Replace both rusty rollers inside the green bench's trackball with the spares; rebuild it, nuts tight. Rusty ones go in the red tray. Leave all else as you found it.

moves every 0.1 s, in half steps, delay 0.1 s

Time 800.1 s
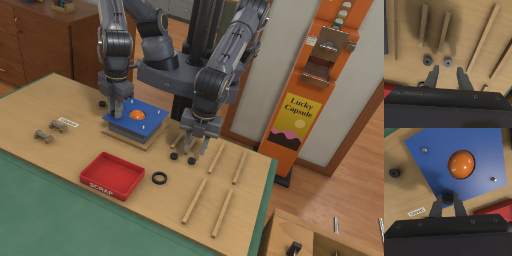C536 R462638441500600500582500443023e437551510 L526643415500600500598500480040e555552481

R500498502500386500500
R500498502500386500500
R500498502500384500500e478526495
R502498502500382500500
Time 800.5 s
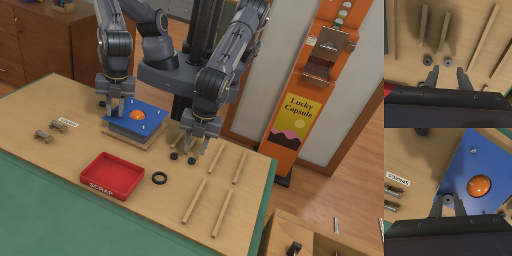C536 R462638441500600500597500526023e433555510 L526643415500600500598500480040e555552481

R502498502500386500500
R502498502500384500500
R500498502500384500500e480528495
R500498502500386500500
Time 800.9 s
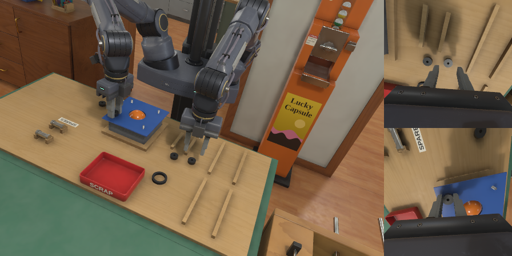C536 R462638441500600500540500592023e429559509 L526643415500600500598500480040e555552481

R500498502500386500500
R500498502500386500500
R500498502500384500500e486528495
R500498502500386500500
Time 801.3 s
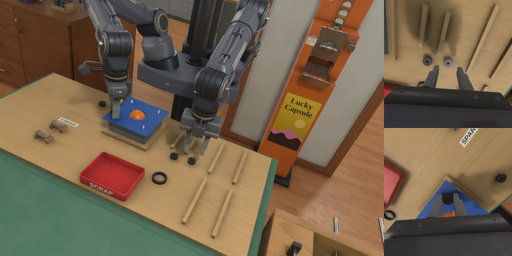C536 R462638441500600500454500589023e425564509 L526643415500600500598500480040e555552481

R500498502500384500500
R502498502500382500500e490526494
R502498502500382500500
R502498502500394500510
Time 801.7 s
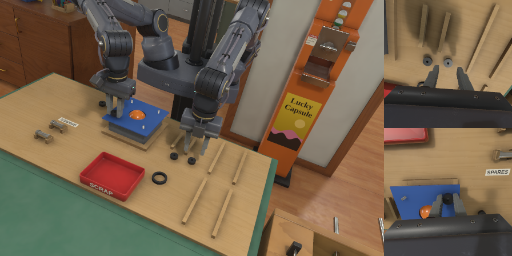C536 R462638441500600500402500521023e422569508 L526643415500600500598500480040e555552481

R500498502500432500500
hold
R502500502
R502500502500508500500
